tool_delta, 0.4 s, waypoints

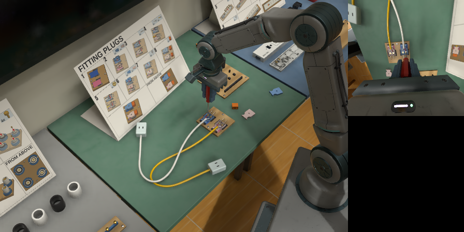R 93 1055 989, 0 100 0, -72 0 69, 20. Base. Camera 1932, -2 76 65, 100 2 0

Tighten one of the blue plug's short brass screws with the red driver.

R499501502500500497494
